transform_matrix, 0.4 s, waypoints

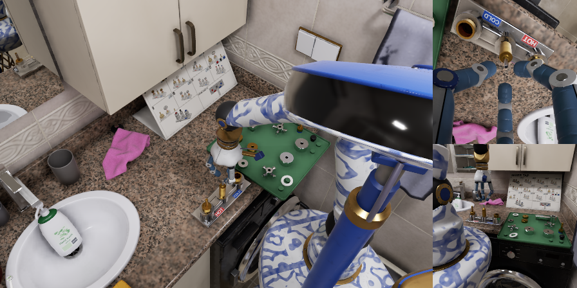R 352 226 148, 0 2 -100, -55 83 2, 24, tips 0 -20 146, 17 10 146, -17 10 147. Base. Camera -261 428 1071, 61 -17 -77, -26 -97 1
matrix: -0.835 -0.550 0.001 0.352 -0.550 0.835 0.021 0.226 -0.013 0.017 -1.000 0.148; gripper: 0.024; thumb: 0.000 -0.020 0.146; index: 0.017 0.010 0.146; middle: -0.017 0.010 0.147
base: 0.000 0.000 0.000

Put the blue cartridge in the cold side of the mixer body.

matrix: -0.924 -0.384 0.002 0.429 -0.383 0.924 0.009 0.098 -0.005 0.007 -1.000 0.133; gripper: 0.023
